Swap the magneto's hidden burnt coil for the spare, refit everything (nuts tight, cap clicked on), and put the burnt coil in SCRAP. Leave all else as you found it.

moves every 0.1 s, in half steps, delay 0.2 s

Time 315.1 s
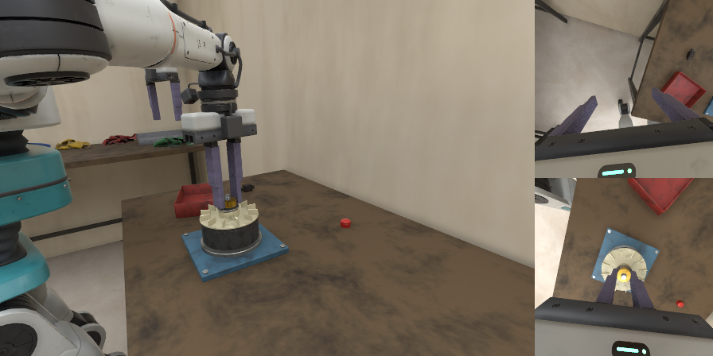C517 R480550375500600500580500559029e463485302 L413516492500600500578500438128e338448490

R499500503500610500500
R499500503500610500500
R501500502500610500500
R501500502500610500500e503508501
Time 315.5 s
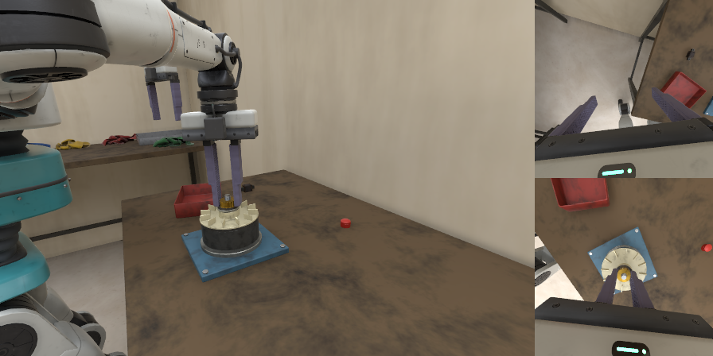C517 R480550375500600500598500480029e462484302 L413516492500600500578500438128e338448490

R501500502500610500500
R501500502500610500500
R501500502500610500500
R501500502500610500500
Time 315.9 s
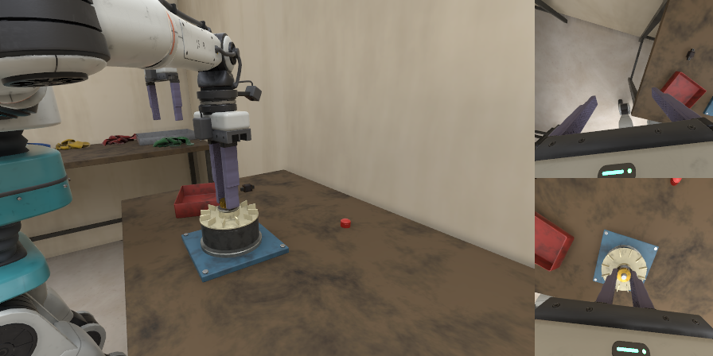C517 R480550375500600500551500414029e462485302 L413516492500600500578500438128e338448490

R501500502500610500500
R500500500500610500500
R500500500500610500500
R500500500500604500500
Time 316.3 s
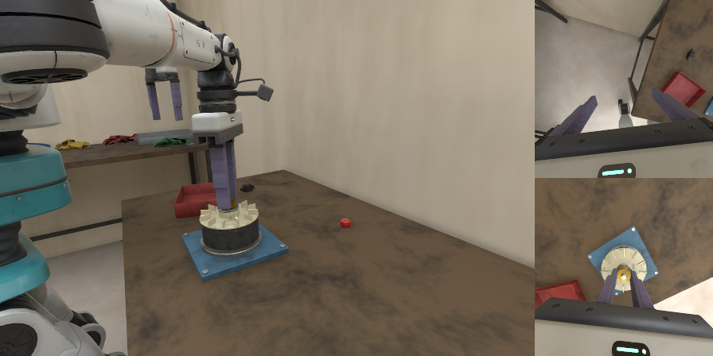C517 R480550375500600500471500404029e462484302 L413516492500600500578500438128e338448490

R500500500500578500500
R500500500500552500500
R500500500500540500500
R500500500500536500500
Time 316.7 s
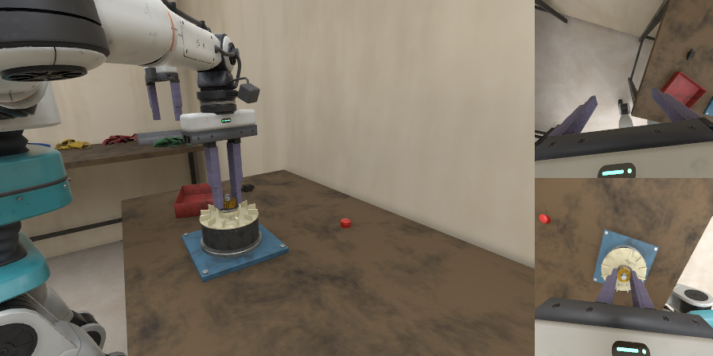C517 R480550375500600500418500443029e462484302 L413516492500600500578500438128e338448490

R500500500500536500500
R500500500500534500513
R500500500500520500500
R500500500500498500500
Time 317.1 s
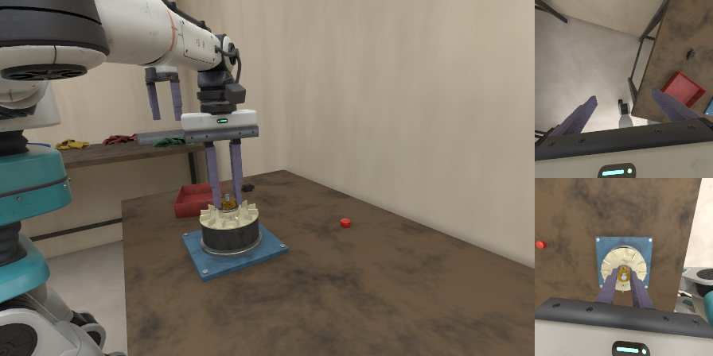C517 R480550375500600500405500468029e462484302 L413516492500600500578500438128e338448490

R500500500500454500500e502510499
R500500500500412500500
R500500500500392500500
R499500498500390500500
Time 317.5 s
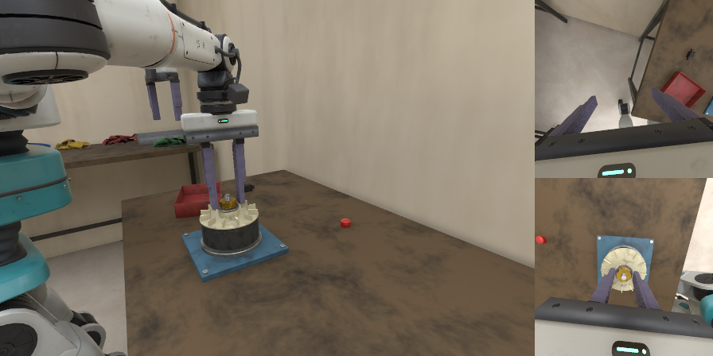C517 R480550375500600500413500451042e462484302 L413516492500600500578500438128e338448490

R500500500500390500500
R500500500500390500500
R500500500498392501500
R500500500500392500500
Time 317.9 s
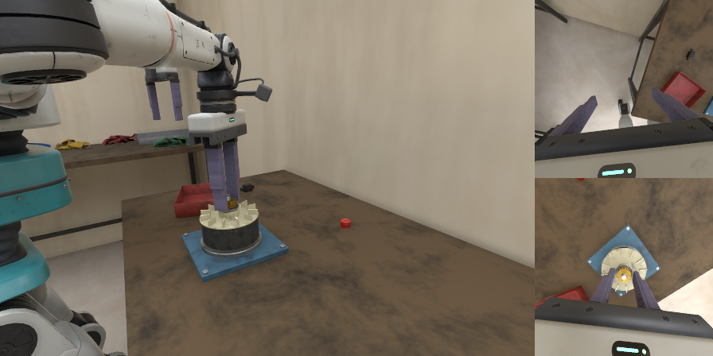C517 R480550375500600500477500403042e462484302 L413516492500600500578500438128e338448490

R500500500500390500500
R500500500500390500500
R500500500500390500500
R500500500500390500500
